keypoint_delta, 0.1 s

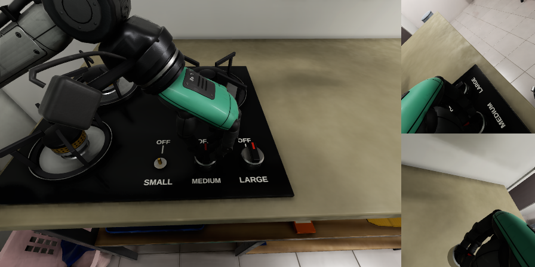R 488 151 394, -1 100 1, 66 0 75, 7, tips 15 37 125, 20 59 126, 4 59 125, -12 53 122, -28 54 110. L 14 239 161, 0 100 -1, -100 0 6, 6, tips 15 -33 124, 21 -56 125, 4 -54 125, -12 -51 121, -27 -53 109. Base. Camera 287, 1 77 64, 100 -1 0

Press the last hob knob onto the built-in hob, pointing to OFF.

R500500502505500505496500495t502520492i499486495m500493497r500501500l500500500 L499505502507501498494501499t502479493i499509496m500506498r500500500l500500500 B500500500
